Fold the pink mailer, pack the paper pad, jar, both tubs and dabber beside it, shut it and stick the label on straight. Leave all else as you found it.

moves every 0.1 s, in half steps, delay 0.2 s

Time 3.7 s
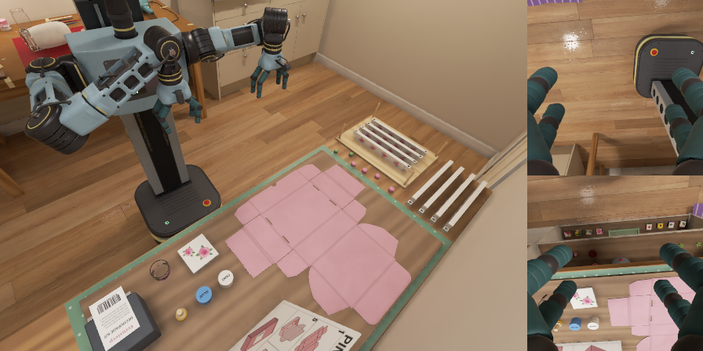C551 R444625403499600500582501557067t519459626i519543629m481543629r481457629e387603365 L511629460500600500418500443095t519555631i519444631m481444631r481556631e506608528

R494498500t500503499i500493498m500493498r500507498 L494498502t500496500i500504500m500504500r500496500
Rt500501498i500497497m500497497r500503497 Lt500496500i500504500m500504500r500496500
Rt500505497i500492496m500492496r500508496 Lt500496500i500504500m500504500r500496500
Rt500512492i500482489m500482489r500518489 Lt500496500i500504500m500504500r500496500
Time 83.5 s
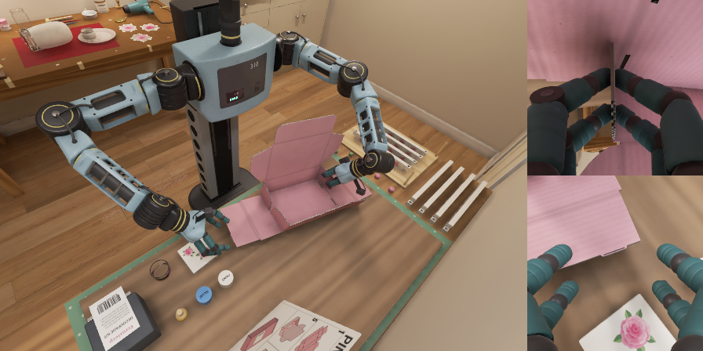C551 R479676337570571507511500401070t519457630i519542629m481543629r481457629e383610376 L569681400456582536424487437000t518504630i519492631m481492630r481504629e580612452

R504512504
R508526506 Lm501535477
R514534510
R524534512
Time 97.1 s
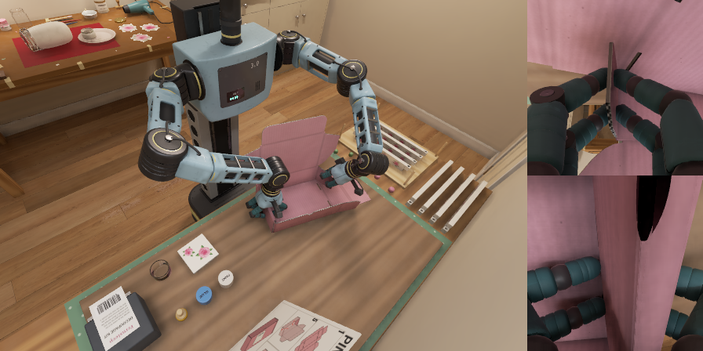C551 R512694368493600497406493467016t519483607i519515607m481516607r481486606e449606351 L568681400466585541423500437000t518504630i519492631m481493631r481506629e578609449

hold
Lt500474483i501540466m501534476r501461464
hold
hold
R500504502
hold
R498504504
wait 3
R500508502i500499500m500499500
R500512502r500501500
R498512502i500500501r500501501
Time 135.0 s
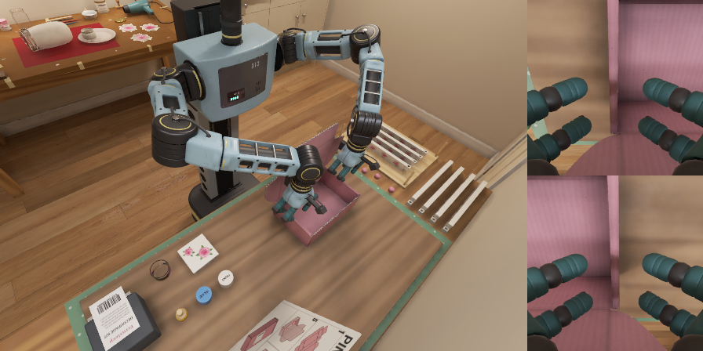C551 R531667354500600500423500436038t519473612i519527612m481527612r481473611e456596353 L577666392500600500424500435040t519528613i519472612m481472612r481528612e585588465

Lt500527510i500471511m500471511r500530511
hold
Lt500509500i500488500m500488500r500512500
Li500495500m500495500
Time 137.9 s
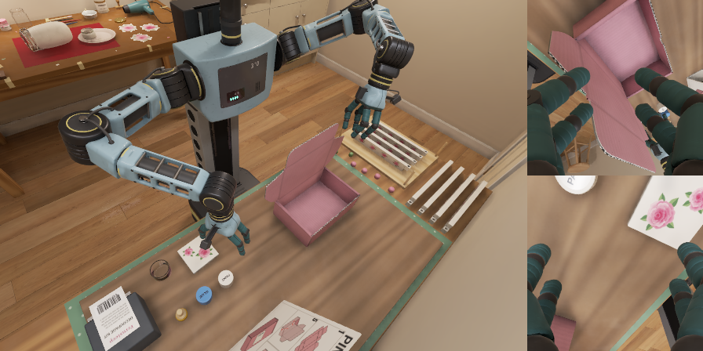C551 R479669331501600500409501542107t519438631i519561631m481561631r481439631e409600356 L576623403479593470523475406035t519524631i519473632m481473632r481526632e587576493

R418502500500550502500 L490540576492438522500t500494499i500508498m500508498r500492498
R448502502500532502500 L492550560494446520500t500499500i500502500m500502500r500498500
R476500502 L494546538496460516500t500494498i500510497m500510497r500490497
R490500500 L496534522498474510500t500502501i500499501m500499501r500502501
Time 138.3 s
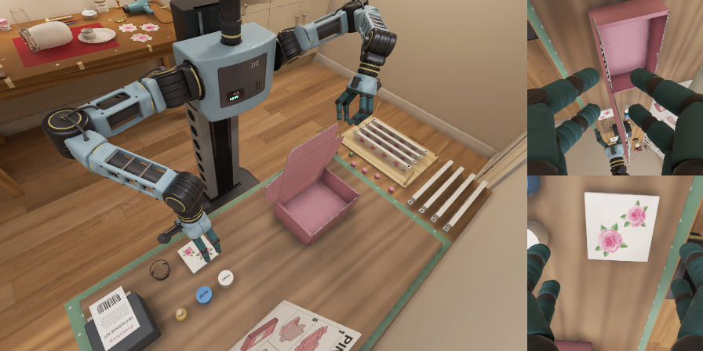C551 R462669331501600499430501571108t519438631i519562631m481562631r481439631e394606364 L574626416481588457559476423022t519519630i519481630m481480630r481519630e588583514

Li500498501
hold
hold
hold
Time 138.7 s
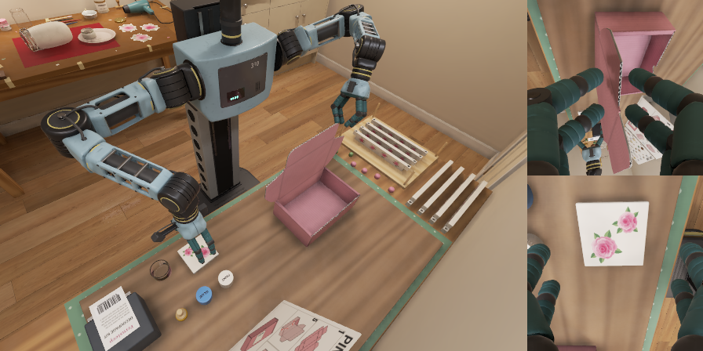C551 R460669331500600500433501574108t519438631i519562631m481562631r481439631e392607366 L574631420483586453572478434021t519519631i519482631m481482631r481518631e587590522

R498526500
R498554498
R496576498
R496580500
R496576500
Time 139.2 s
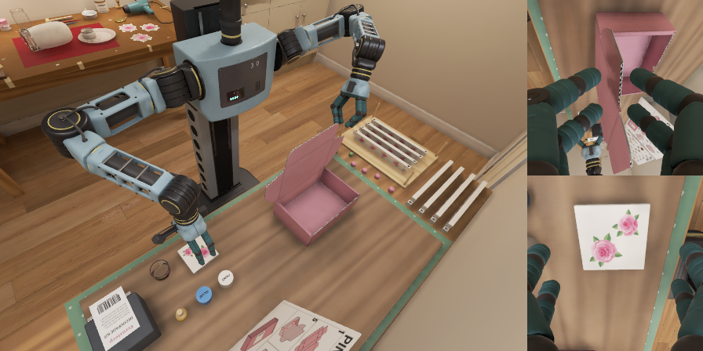C551 R460672330500600500433500574108t519438631i519562631m481562631r481439631e393607365 L573631420483587453572478434023t519520631i519481631m481480631r481520631e587590522

R498568502
R498546502
hold
hold
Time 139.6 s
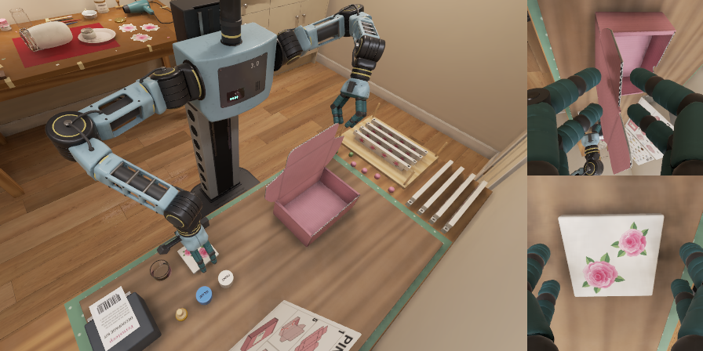C551 R460686330500600500433500574108t519438631i519562631m481562631r481438631e395608364 L573631420483587453572478434023t519520631i519481631m481480631r481520631e587590522

Rt500505500i500495500m500495500r500505500
hold
Rt500505500i500495500m500495500r500505500
Rt500505500i500495500m500495500r500505500
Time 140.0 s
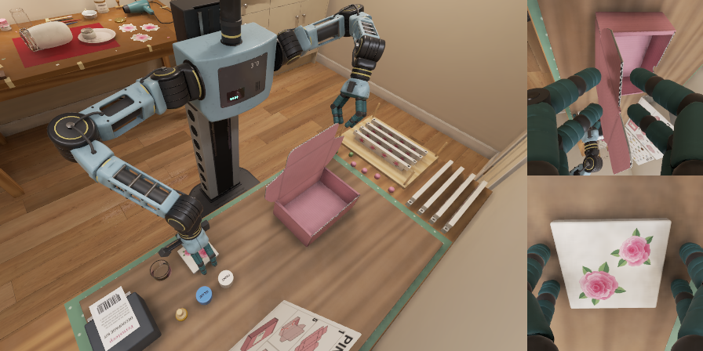C551 R460689330500600500433500574106t519439631i519561631m481561631r481439631e396608363 L573631420483587453572478434023t519520631i519481631m481480631r481520631e587590522

Rt500505500i500495500m500495500r500505500
Rt500505500i500495500m500495500r500505500
Rt500505500i500495500m500495500r500505500
Rt500505500i500495500m500495500r500505500
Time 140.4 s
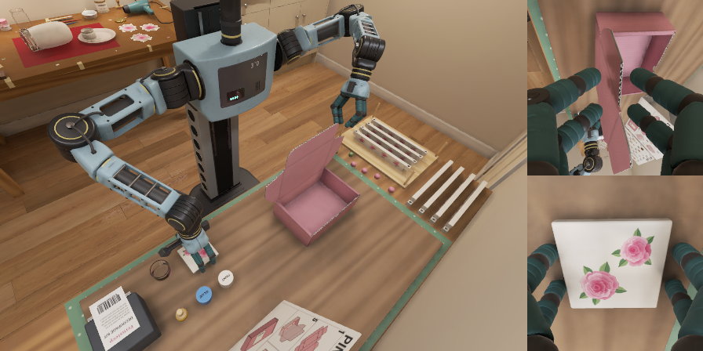C551 R460689330500600500433500574093t519446631i519555631m481555631r481446631e396608363 L573631420483587453572478434023t519520631i519481631m481480631r481520631e587590522

Rt500501500i500499500m500499500r500501500
Rt500506501i500490501m500490501r500510501
Rt500512501i500480501m500480501r500519501
Rt500516500i500474500m500474500r500525500
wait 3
R500486502
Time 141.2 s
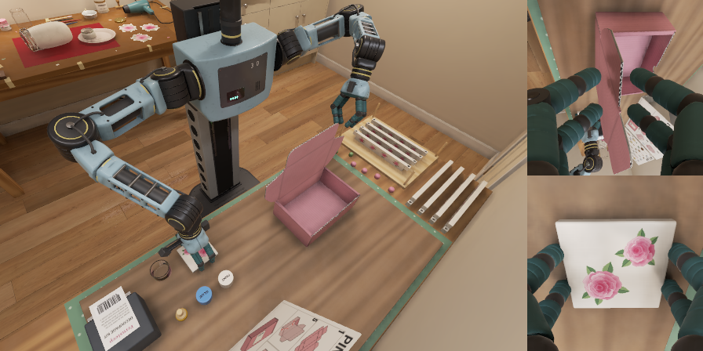C551 R460689330500600500433500574084t519451631i519551631m481551631r481451631e396608363 L573631420483587453572478434023t519520631i519481631m481480631r481520631e587590522

R500470502
R500440502
R502416502
R524398502
R550390502502502500500
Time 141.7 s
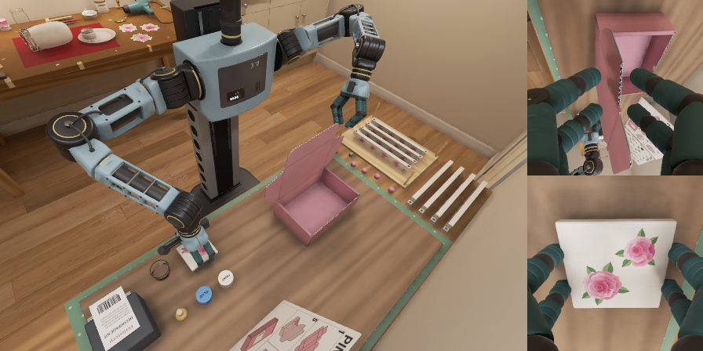C551 R460685330500600499433501574084t519451631i519551631m481551631r481451631e394608364 L573631420483587453572478434023t519520631i519481631m481480631r481520631e587590522

R582394504504502500500
R608406510506502500500
R624436516506500498500
R632464523506500498500e610460452
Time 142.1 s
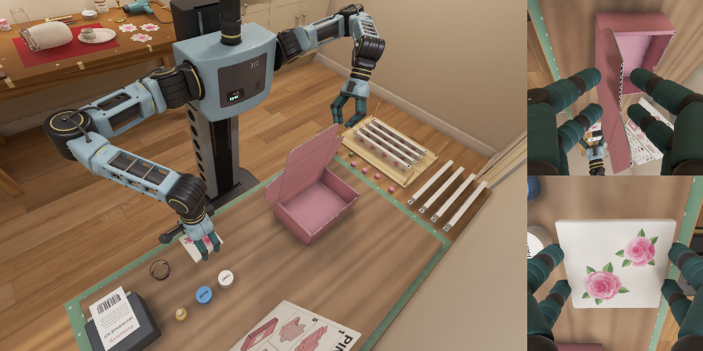C551 R467668330501600500434500575084t519451631i519551631m481551631r481451631e397605362 L573631420483587453572478434023t519520631i519481631m481480631r481520631e587590522

R638486533e614464460
R642494539504502496500e620470468
R640498547504502496500e622482476
R634500553504502496500e616486486
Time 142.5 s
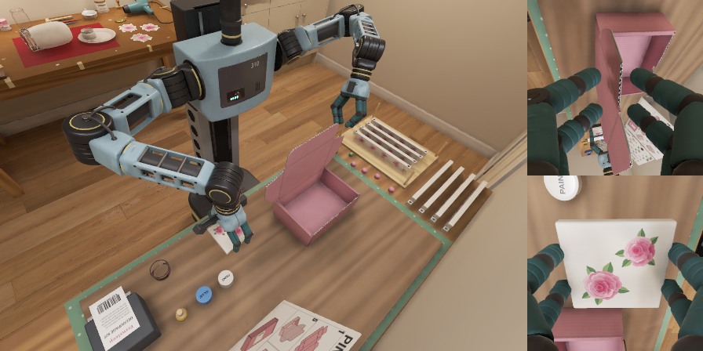C551 R488659333500600504434498575084t519451631i519551631m481551631r481451631e415598354 L573631420483587453572478434023t519520631i519481631m481480631r481520631e587590522

R632500563504502496500
R630502570504502496500
R626504576504502494500
R618510576504502494500
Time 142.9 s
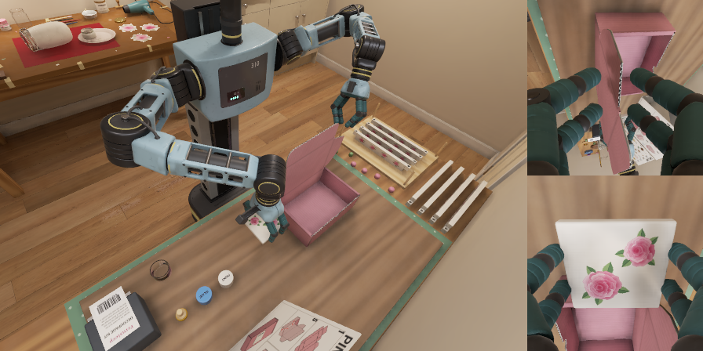C551 R512659342501600506435496575084t519451631i519551631m481551631r481451631e436595351 L574631420483587453572478434023t519520631i519481631m481480631r481520631e587590522

R608514576504502496500
R594520570504500496500
R572520556504500496500
R548516538
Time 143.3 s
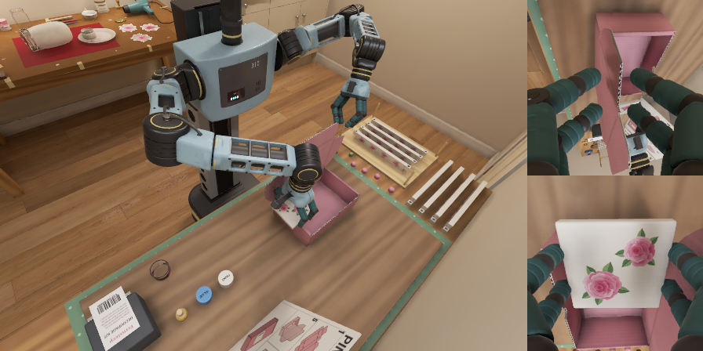C551 R533660354503600509435495576084t519451631i519551631m481551631r481451631e455596353 L574631420483587453572478434023t519520631i519481631m481480631r481520631e587590522

R524510522
hold
hold
hold
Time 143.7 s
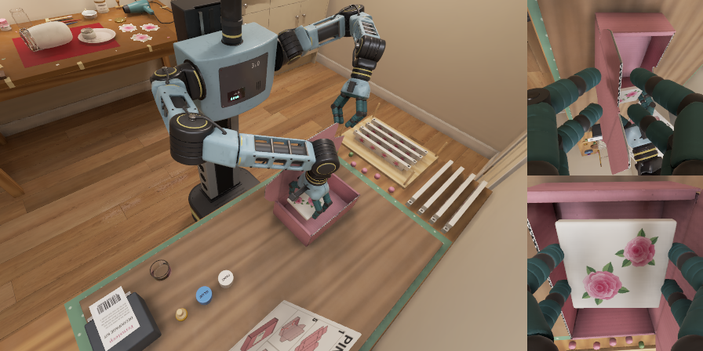C551 R543663362504599511435494576084t519451631i519551631m481551631r481451631e464598356 L574631420483587453572478434023t519520631i519481631m481480631r481520631e587590522

hold
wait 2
R496498498
hold
hold
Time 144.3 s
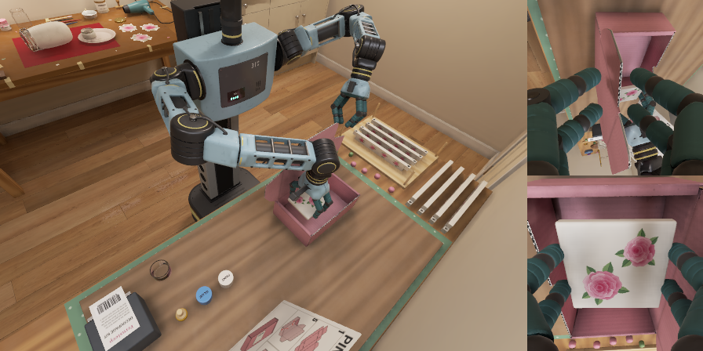C551 R543664363504599511435495576084t519451631i519551631m481551631r481451631e465598356 L574631420483587453572478434023t519520631i519481631m481480631r481520631e587590522

hold
R498538500
R498576500
R498608500e512546502
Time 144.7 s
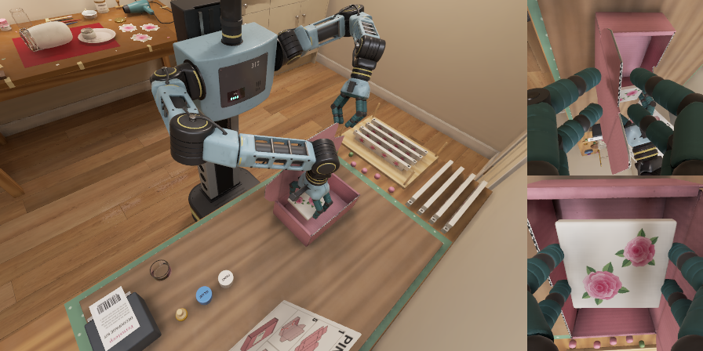C551 R543664362504599511435495576084t519451631i519551631m481551631r481451631e464598356 L574631420483587453572478434023t519520631i519481631m481480631r481520631e587590522

R498610500e514546504
R496592500
R496566502t500511501i500481501m500481501r500517501
R496536502t500504501i500494501m500494501r500506501
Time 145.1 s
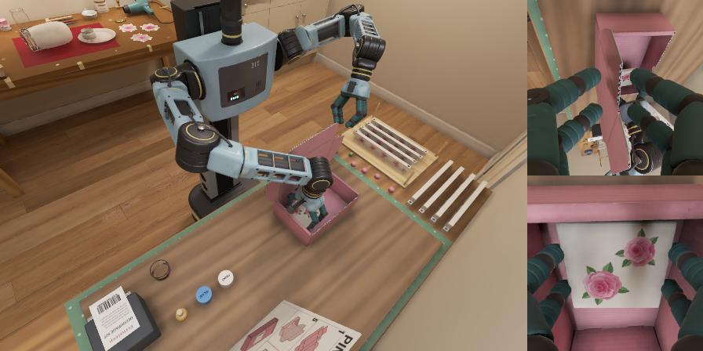C551 R543681362504599511435494576084t519451631i519551631m481551631r481451631e466604356 L574631420483587453572478434023t519520631i519481631m481480631r481520631e587590522

Rt500499500i500501500m500501500r500499500
Rt500497500i500503500m500503500r500497500
Rt500495500i500505500m500505500r500495500
Rt500493500i500506500m500506500r500494500
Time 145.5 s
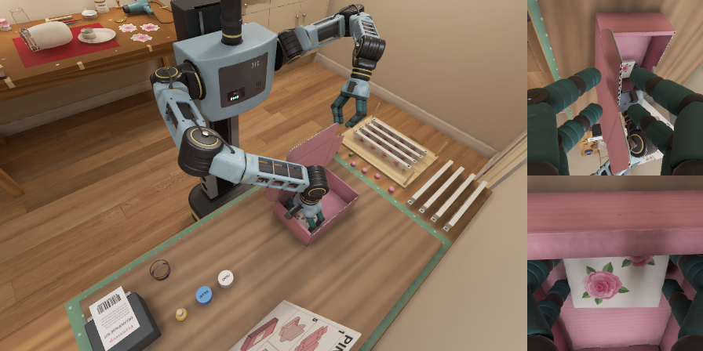C551 R543687362504599511435495576087t519449631i519553631m481553631r481449631e468608357 L574631420483587453572478434023t519520631i519481631m481480631r481520631e587590522

Rt500496500i500503500m500503500r500496500
hold
Ri500499500m500499500
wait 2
R498472500
R498444500
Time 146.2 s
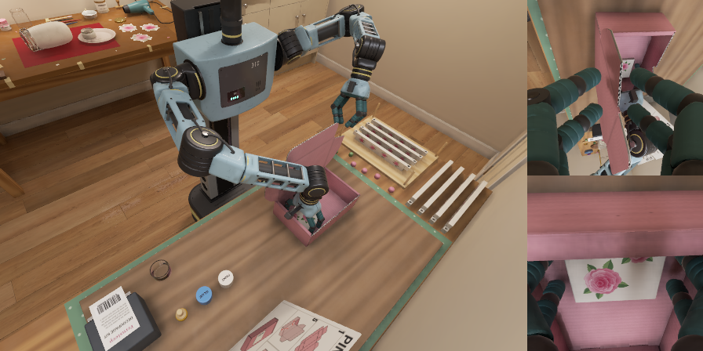C551 R543687362504599511435495576098t519443631i519557631m481557631r481443631e467608357 L574631420483587453572478434023t519520631i519481631m481480631r481520631e587590522

R498424502
R498418500
R498416502
R492422494t500506500i500494500m500494500r500505500
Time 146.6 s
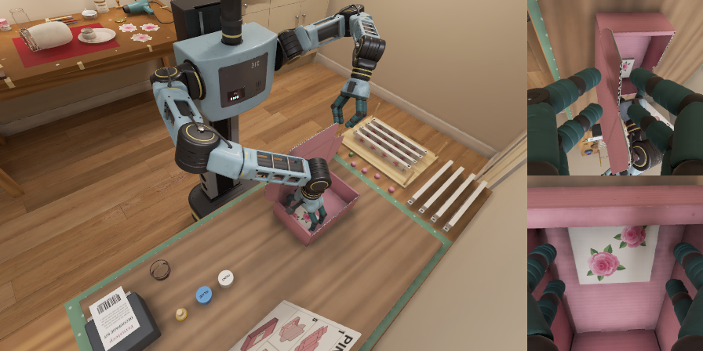C551 R543678362505599510435495576098t519443631i519557631m481557631r481443631e466605356 L574631420483587453572478434023t519520631i519481631m481480631r481520631e587590522

R468444458t500512500i500488500m500488500r500511500
R440472418502500502500t500512500i500488500m500488500r500511500
R418492392t500512500i500488500m500488500r500511500
R408500386504500502500t500512500i500488500m500488500r500511500
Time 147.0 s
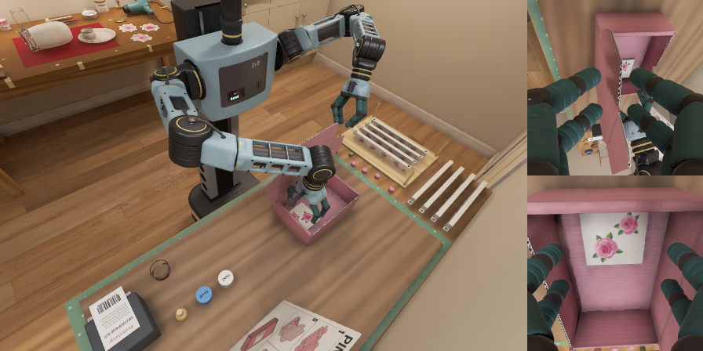C551 R541667359505599510435495576082t519451631i519550631m481550631r481450632e463599356 L574631420483586453572478434023t519520631i519481631m481480631r481520631e587590522

R398502388504500502500t500511500i500488500m500488500r500511500
R392502392504500502500t500505500i500495500m500495500r500510500
R388502398t500503500i500495500m500495500r500504500e428502490
R384502406502500502500i500498500m500498500
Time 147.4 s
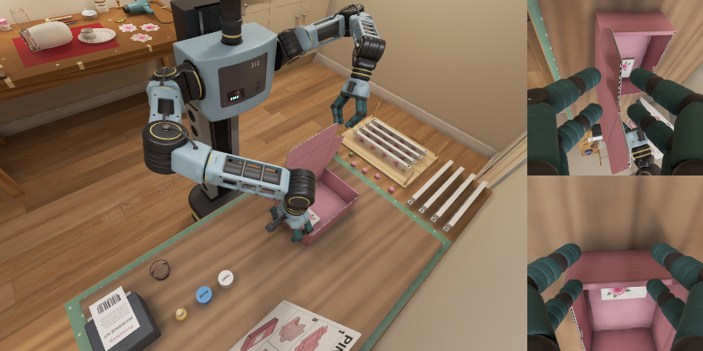C551 R525667339504599513435493576055t519465631i519536631m481536631r481462632e451600352 L574631420483587453572478434023t519520631i519481631m481480631r481520631e587590522

R378500412502500504500t500506499i500492499m500492499r500506499
R372500416504500504500t500501500i500499500m500499500r500501500
R370502422r500501500
R376502432504500502500
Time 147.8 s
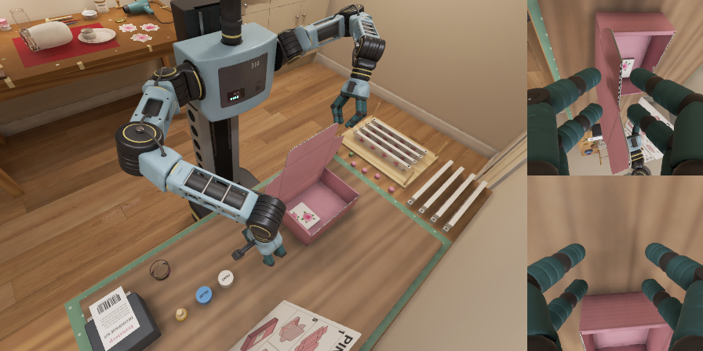C551 R506667323503599515435491576047t519469631i519532631m481532631r481467631e438601350 L573631420483587453572478434023t519520631i519481631m481480631r481520631e587591522

R398502450i500501500
R428500466
R460500484
hold
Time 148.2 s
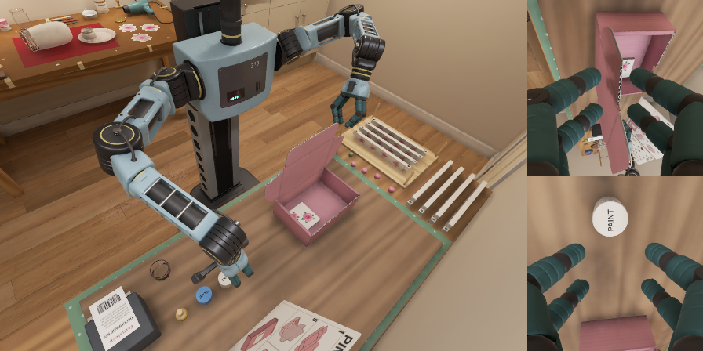C551 R486667312503599517435489576049t519467631i519533631m481533631r481467631e427603351 L573631420483587453572478434023t519520631i519481631m481480631r481520631e587591522

hold
hold
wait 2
R500498502
R502498502
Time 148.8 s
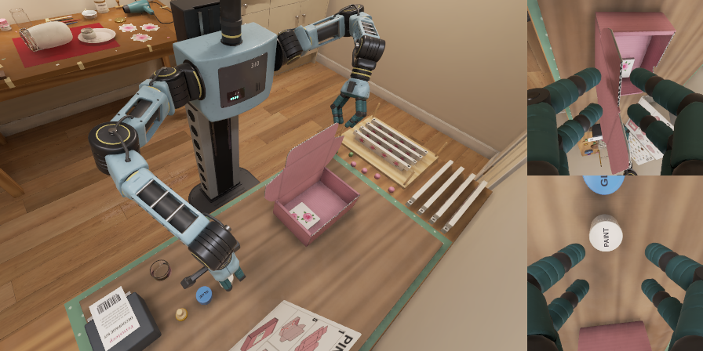C551 R483667310502599517435488576049t519467631i519533631m481533631r481467631e424603351 L573631420483587453572478434023t519520631i519481631m481480631r481520631e587590522

hold
R500498504
hold
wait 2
R498520500
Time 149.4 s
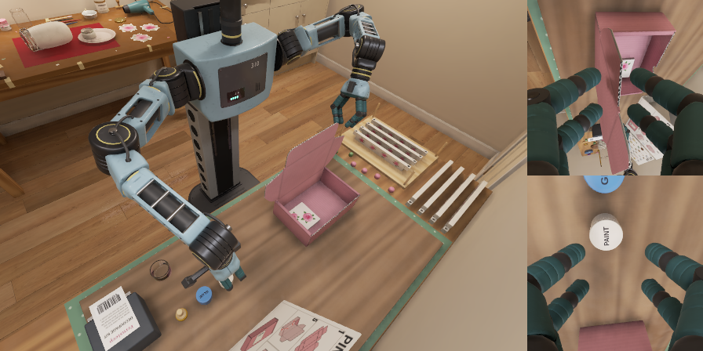C551 R483667310502599517435488576049t519467631i519533631m481533631r481467631e424603351 L573631420483587453572478434023t519520631i519481631m481480631r481520631e587590522

R498542498
R496558498
R496562498
R496558500
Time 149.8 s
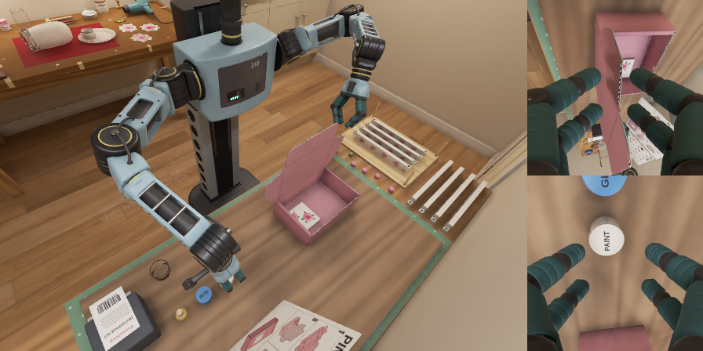C551 R483670310502599517436488576049t519467631i519533631m481533631r481467631e425604351 L573631420483587453572478434023t519520631i519481631m481480631r481520631e587590522

R498556500
R498552500e516514496
R498548502
R498532502
